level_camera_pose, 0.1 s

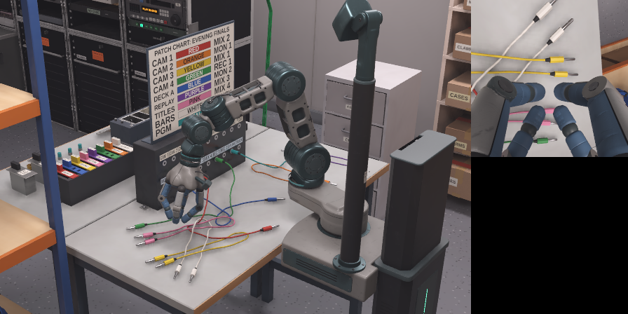R -164 1032 1781, -22 96 -16, -97 -20 15, 22, tips 0 -21 158, 21 0 158, 0 20 157, -21 0 158. Base. Camera 2016, 0 43 90, 100 0 0
R459758695478596484403480515022t500500500i500500500m500500500r500500500 B500500500

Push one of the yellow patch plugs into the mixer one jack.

R458758691480597483402481509022
